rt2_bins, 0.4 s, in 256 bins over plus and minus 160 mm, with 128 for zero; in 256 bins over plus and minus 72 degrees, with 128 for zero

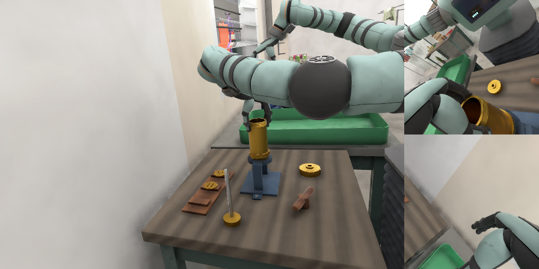R 540 -279 294, 0 0 -100, 100 0 0, 81, tips 13 -10 103, 18 89 104, 3 90 105. L 541 21 180, 0 -1 -100, 74 67 0, 43, tips 14 -11 105, 18 -67 105, 2 -66 105. Camera 459 693 391, 32 -89 -31, -95 -29 -14

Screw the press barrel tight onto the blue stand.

0 128 128 128 128 128 128 0 128 128 128 128 128 128 128 128 128 128 128 128 128 128 130 163 128 143 131 129 118 130 127 122 130
